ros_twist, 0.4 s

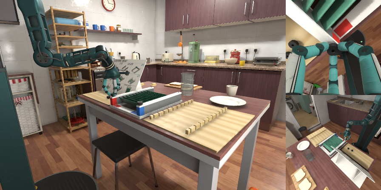R 392 -111 88, -1 0 -100, -95 -32 1, 22, tips 0 -20 152, 17 10 151, -16 9 152. Base. Camera -55 -935 322, 61 75 -26, 77 -64 -2

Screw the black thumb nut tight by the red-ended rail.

twist: {linear: {x: 0.001, y: 0.000, z: 0.000}, angular: {x: 0.01, y: -0.02, z: -0.16}}
gripper: {position: 0.028}
thumb: {thumb_x: 0.000, thumb_y: -0.023, thumb_z: 0.007}
index: {index_x: 0.022, index_y: 0.012, index_z: 0.008}
middle: {middle_x: -0.028, middle_y: 0.017, middle_z: 0.011}
cmd_vel: {linear: {x: 0.000, y: 0.000}, angular: {z: 0.000}}
